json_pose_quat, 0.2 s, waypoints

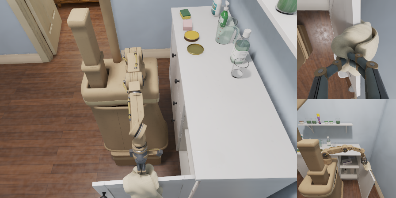R 95 -501 867, 2 -30 -95, -1 -95 30, 1, tips 0 -6 120, 10 8 122, -10 10 123. Camera 156 -805 1749, -3 61 -79, 100 -1 -4
{"arm": {"position": [0.095, -0.501, 0.867], "rotation": [0.152, 0.988, -0.003, 0.009], "gripper": 0.001, "thumb": [0.000, -0.006, 0.120], "index": [0.010, 0.008, 0.122], "middle": [-0.010, 0.010, 0.123]}}

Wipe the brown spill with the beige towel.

{"arm": {"gripper": 0.000, "thumb": [0.000, 0.013, 0.107], "index": [0.010, -0.009, 0.113], "middle": [-0.010, -0.010, 0.113]}}
